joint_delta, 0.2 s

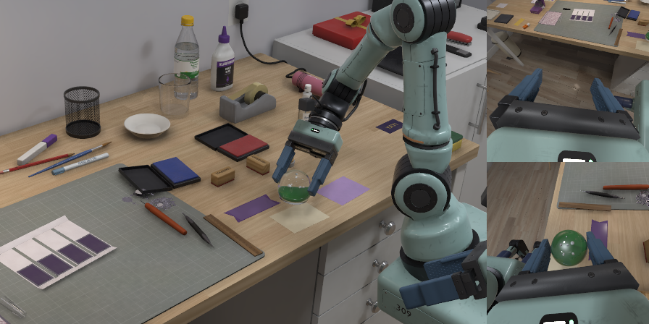R joints 56 -18 -44 141 49 71 31, 35 -386 77, 74 17 -65, 24 -97 1, 69. L joints -18 -11 -9 109 34 52 81, 323 83 248, 33 -75 -57, -94 -25 -22, 94. Torso joints 157. Camera 1115 496 894, -63 -60 -49, -71 70 6

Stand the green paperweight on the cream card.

R483549469538528481416490 L500500499500501501499500
